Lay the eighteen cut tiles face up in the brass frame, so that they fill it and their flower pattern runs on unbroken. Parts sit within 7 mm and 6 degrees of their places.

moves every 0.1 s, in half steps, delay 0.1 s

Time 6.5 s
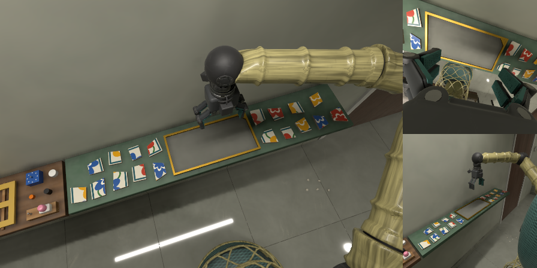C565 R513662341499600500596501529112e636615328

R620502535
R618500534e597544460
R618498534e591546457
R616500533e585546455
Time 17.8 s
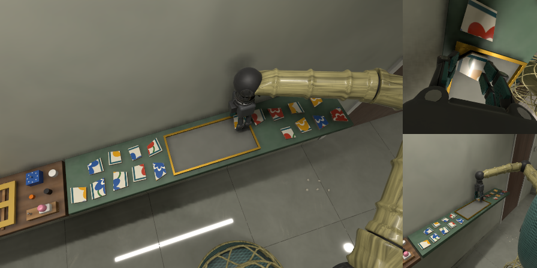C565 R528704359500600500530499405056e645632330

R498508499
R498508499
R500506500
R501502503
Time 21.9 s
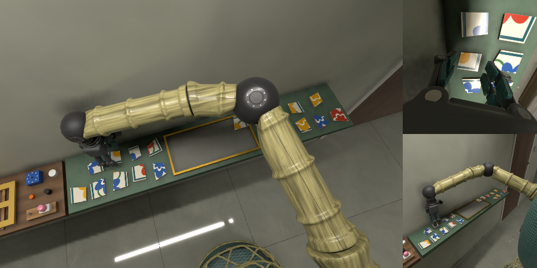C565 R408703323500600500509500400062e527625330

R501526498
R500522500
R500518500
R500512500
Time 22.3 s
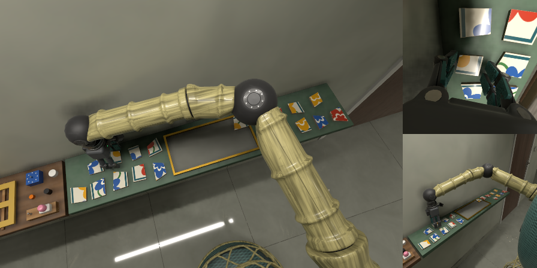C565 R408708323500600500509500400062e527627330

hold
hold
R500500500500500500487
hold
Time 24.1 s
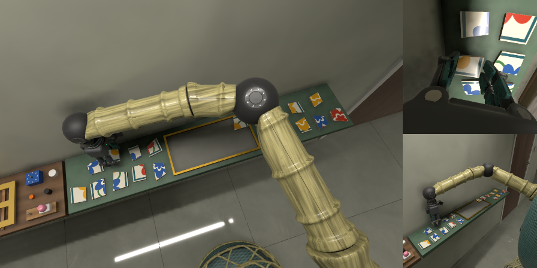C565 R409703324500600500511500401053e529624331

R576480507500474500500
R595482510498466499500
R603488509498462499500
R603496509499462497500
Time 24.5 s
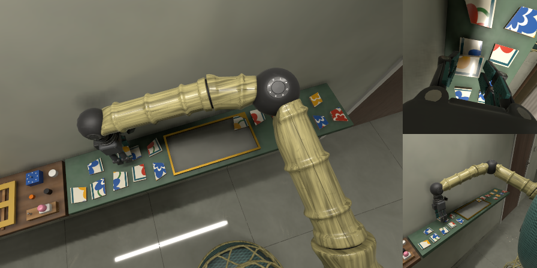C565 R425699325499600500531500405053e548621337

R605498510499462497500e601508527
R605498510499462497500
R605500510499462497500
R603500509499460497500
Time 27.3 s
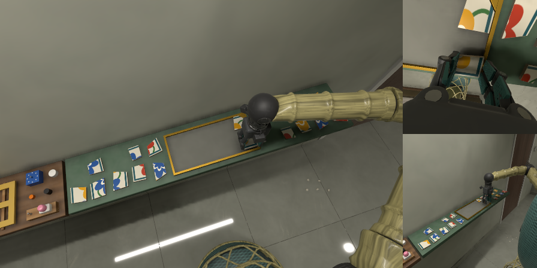C565 R537704336500600500598500518053e657641325

R499508497
R499508497
R501506498
hold
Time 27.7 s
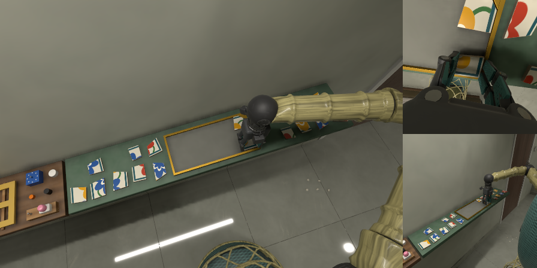C565 R537706336500600500598500518053e657642326

R503500499
hold
R501500498
hold
hold
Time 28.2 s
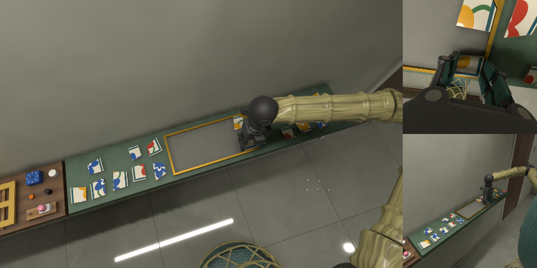C565 R537706336500600500598500518053e657642325

R498500499500500500514
R498500499500500500504
R500498500
R506488500501504498500
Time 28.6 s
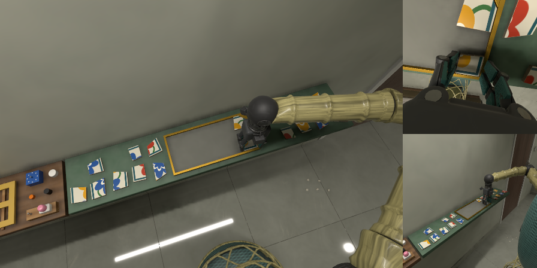C565 R537706336500600500598500518057e657642325

R516476504500510500508
R538470512500526500500
R565470520500542500500
R584476527500552500500
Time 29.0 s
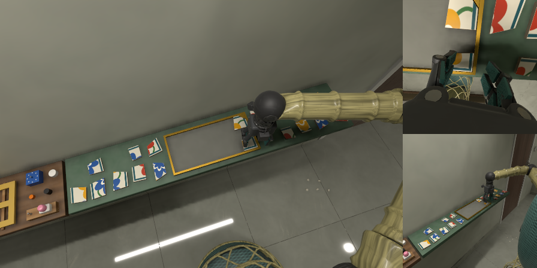C565 R545700339500600500600500499065e665642320

R589482529500556500500
R591490530498558499500e564528443
R591496530499558497500e562532444
R591500530501558498500e558532443
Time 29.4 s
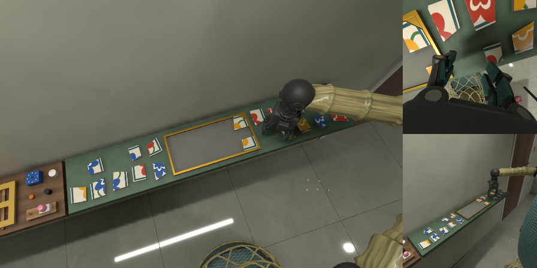C565 R565698345500600499591500458065e679647307

R589500530501558498500e553534445
R587502529501556498500e548530446
R584506527501552498500e541524449
R569510522501544498500e530524460
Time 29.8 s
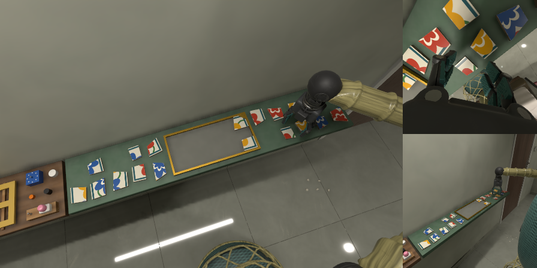C565 R584699352500600500566500425065e690654295

R549510517500534500500
R528508511500518500500
R511506504501508498500
hold
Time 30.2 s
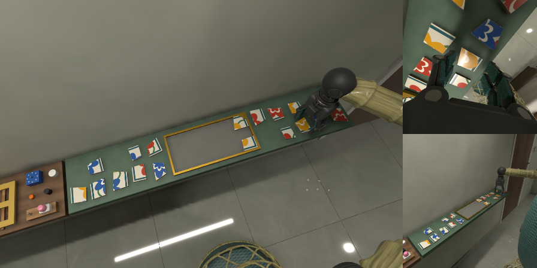C565 R592701354500600500552500415065e693657291

hold
hold
R500508500
R500520500
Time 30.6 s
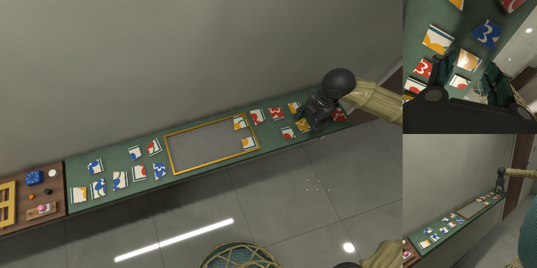C565 R592701354500600500552500415065e693657291

R498526499
R498526499
R498522499
R498516499
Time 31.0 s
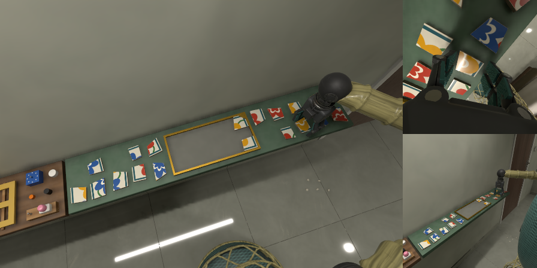C565 R592707354500600500552500415065e693658291

R500510500
hold
R499500497
R499498497500500500487
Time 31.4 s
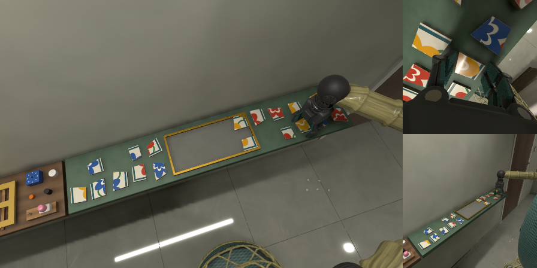C565 R592708354500600500552500415065e694658290

hold
hold
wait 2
R498492499500500500495
R498484499
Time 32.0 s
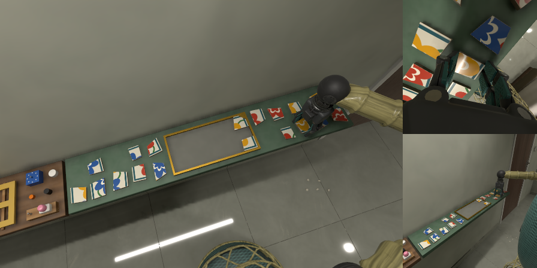C565 R592708354500600500552500415057e694658290

R498476499
R498474499
R500482500
hold
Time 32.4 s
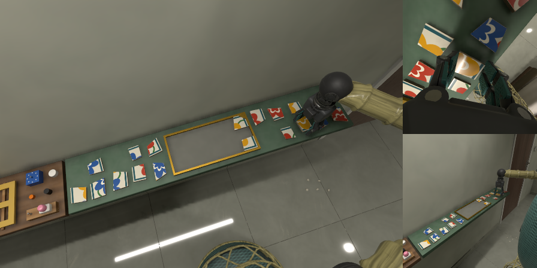C565 R592704354500600500552500415057e693657291

hold
hold
R494492498500496500500
R486484497500490500500
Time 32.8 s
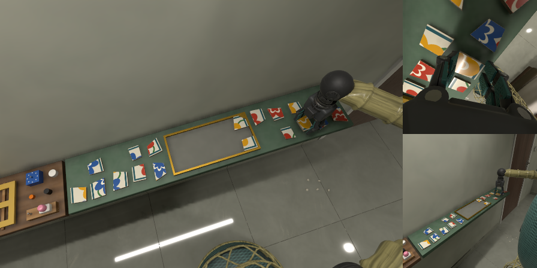C565 R592703354500600500553500415057e693657291

R465480495500476500500
R445480494500460500500
R433482492500450500500
R429486490500448500500
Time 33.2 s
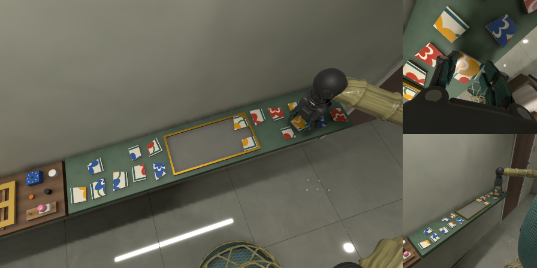C565 R583700354500600500570500429057e690654295

R428492492500446500500
R426498491500444500500e456480549
R426500491499446502500
R426500491499446502500
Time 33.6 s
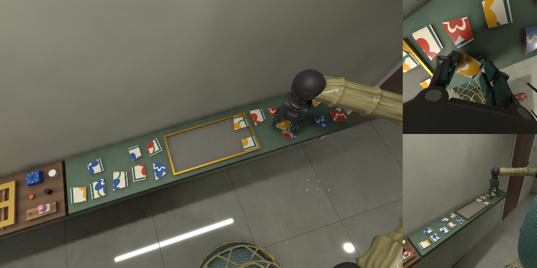C565 R566699351501600500594499467057e678647309

R428498492502446501500
R426498491502446501500
R426498491500444500500
R428500492500446500500
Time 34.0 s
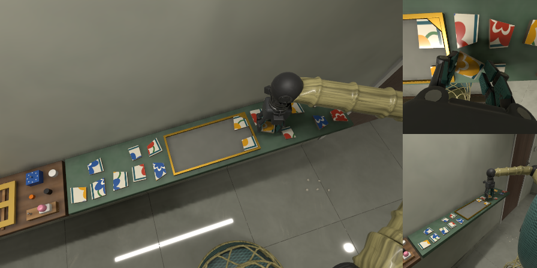C565 R550698350501600500600499508057e666642318

R431504491500448500500e446494542
R434508492499450502500
R445512494499458502500
R459514495500470500500
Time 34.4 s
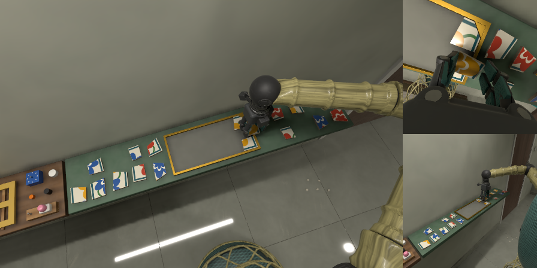C565 R536700348501600500590499543057e655640327

R476512495502482501500
R490510498
R496506499499498502500
hold
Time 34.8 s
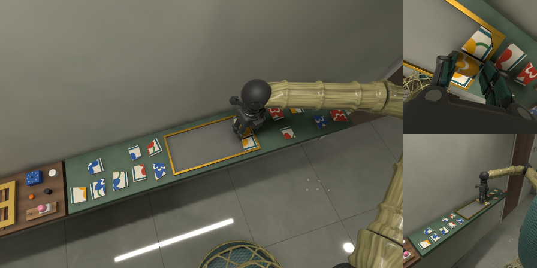C565 R533703348500600500586500550057e652641328

hold
R501498498
hold
R500504500
R498508499
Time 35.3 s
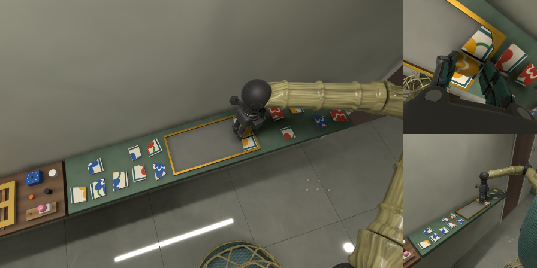C565 R533703348500600500586500550057e652641328

R498510499501502498500
R500508500
R500508500
R500508500
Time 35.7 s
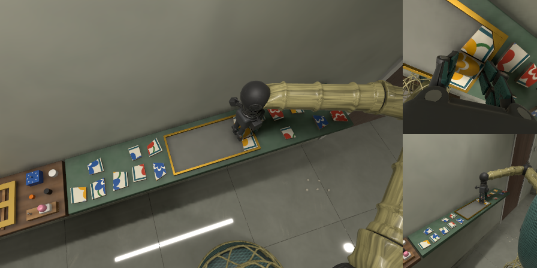C565 R533705348501600500587499550057e652641329

R498506499
R498502499
R500500500
hold
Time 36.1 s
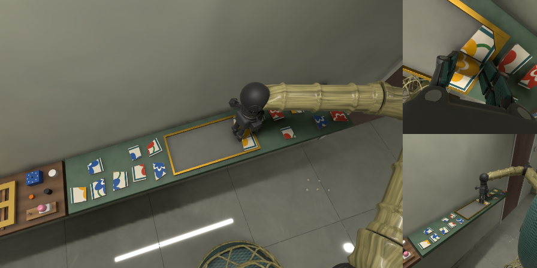C565 R533706348501600500587499550057e652642329

hold
hold
R499500497500500500515
R499500497500500500504
R498496499
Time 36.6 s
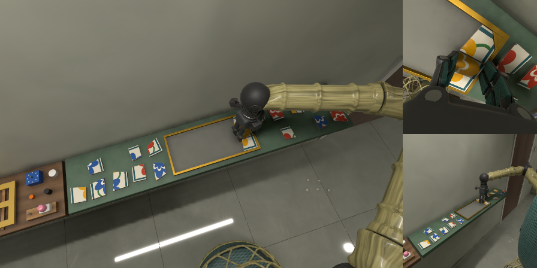C565 R533706348501600500587499550057e652642329

R493488497
R479478492
R449470481500502500488
R418468469500504500500
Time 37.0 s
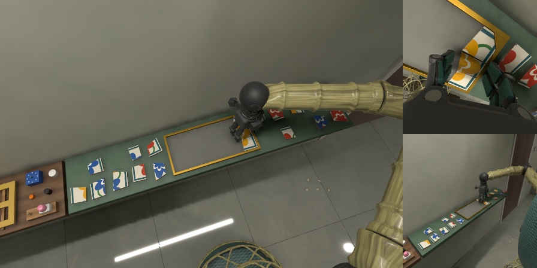C565 R531704347501600500587499550067e650640329

R395474460500504500500e405472541
R388482458500504500500e395476541
R388492457500506500500e391478538
R386498457e385478533
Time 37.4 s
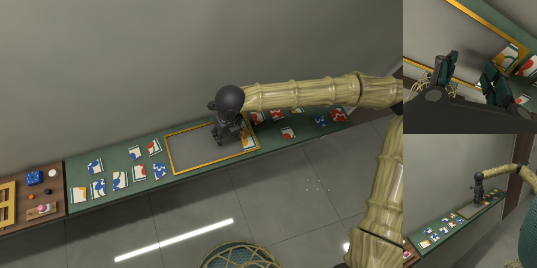C565 R508698338501600500588499547059e625633339

R387500455500504500500e382482528
R386500457499504502500
R386500457499506502500
R386500457
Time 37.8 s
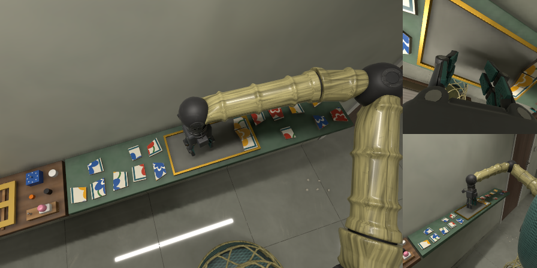C565 R484698329501600500590499543059e599629344

R386500457502504501500
R388500458501506503500e383494499
R388498458499506502500e384500495
R386500457499504502500e383498488
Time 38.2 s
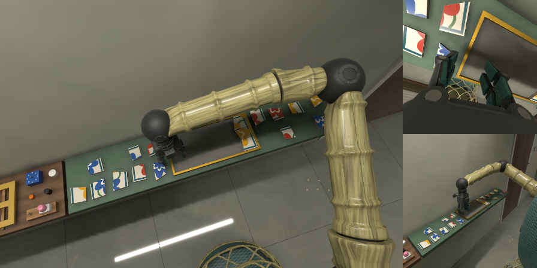C565 R459698319501600500592499540059e573627344

R386500457501504503500e383498481
R386500457501504503500
R387500459499504502500
R387502459499504502500
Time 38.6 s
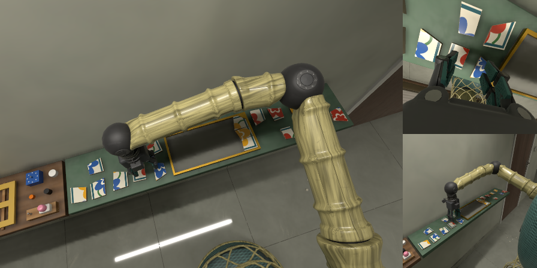C565 R435698310501600500593499537059e547627339

R385500459501506503500
R386498457
R386498457501504503500
R387502459502506501500
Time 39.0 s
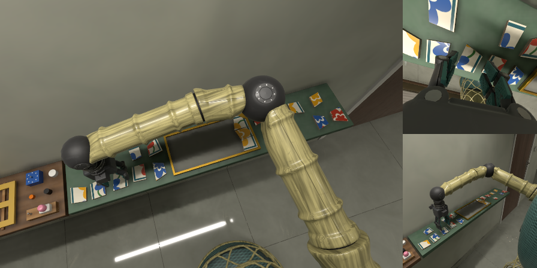C565 R411698300501600499594499534059e523628329

R389504460
R395506462501504503500
R415508470
R438510479501502503500
